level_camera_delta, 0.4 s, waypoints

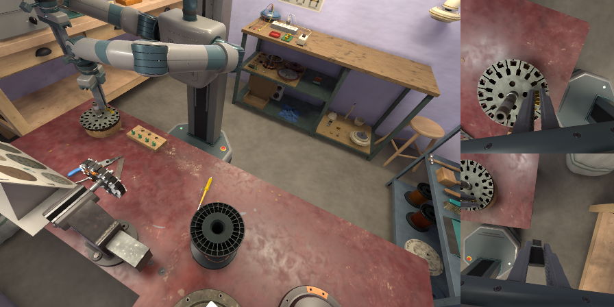R -669 518 971, 0 100 0, -89 -1 46, 25. L -505 664 806, 0 100 0, 2 0 100, 11. Base. Camera 747, 10 75 65, 99 -13 0

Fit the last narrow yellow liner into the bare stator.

R500500500500500500491 L500510500500500500498 B500500500
